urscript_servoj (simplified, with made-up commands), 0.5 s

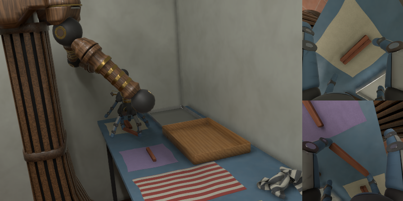R joints 30 45 -113 117 41 -94 -18, 360 57 79, 0 0 -100, -38 93 0, 156, tips 0 -92 178, 125 0 172, 0 84 179, -125 0 172. L joints 93 64 -128 127 46 -80 -42, 390 360 83, 0 0 -100, 0 100 0, 162, tips 0 91 179, 143 0 160, 0 -91 179, -146 0 157. Torso joints 513. Base. Camera 98 -1669 725, 22 94 -26, 97 -25 -8
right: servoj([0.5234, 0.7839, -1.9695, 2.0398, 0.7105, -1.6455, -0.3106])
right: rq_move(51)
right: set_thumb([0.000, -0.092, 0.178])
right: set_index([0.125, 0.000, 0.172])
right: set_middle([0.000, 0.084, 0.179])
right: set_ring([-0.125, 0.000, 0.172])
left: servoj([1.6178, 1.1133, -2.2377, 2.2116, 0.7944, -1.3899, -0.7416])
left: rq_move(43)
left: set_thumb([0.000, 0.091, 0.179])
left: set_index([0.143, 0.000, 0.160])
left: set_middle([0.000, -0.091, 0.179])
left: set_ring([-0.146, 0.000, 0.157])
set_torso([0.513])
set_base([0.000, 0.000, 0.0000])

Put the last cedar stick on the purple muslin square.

right: servoj([0.6815, 0.8189, -2.0433, 2.1097, 0.7089, -1.6405, -0.2666])
right: rq_move(73)
right: set_thumb([0.000, -0.078, 0.180])
right: set_index([0.121, 0.000, 0.175])
right: set_middle([0.000, 0.065, 0.179])
right: set_ring([-0.118, 0.000, 0.176])
left: servoj([1.5073, 1.0542, -2.1791, 2.2167, 0.7948, -1.4724, -0.6561])
left: rq_move(88)
left: set_thumb([0.000, 0.078, 0.179])
left: set_index([0.146, 0.000, 0.158])
left: set_middle([0.000, -0.067, 0.179])
left: set_ring([-0.147, 0.000, 0.157])
set_base([0.000, 0.000, 0.0001])
